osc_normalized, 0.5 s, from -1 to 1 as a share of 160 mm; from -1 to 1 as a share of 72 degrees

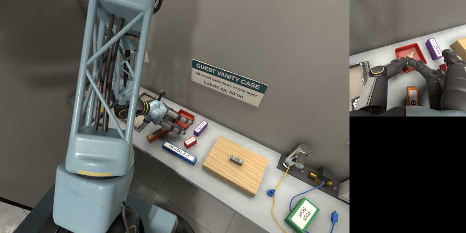R 593 87 68, 58 -46 -67, -57 -82 7, 0, tips 0 -14 175, 30 95 177, 0 10 178, -30 95 176. Camera 102 -169 745, 55 29 -78, 41 -91 -5

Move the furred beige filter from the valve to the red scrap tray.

[-0.002, -0.004, -0.003, 0.000, 0.000, 0.000, 0.93, 0.000, -0.039, 0.005, 0.000, 0.007, -0.003, 0.000, 0.055, 0.015, 0.000, 0.000, 0.000]
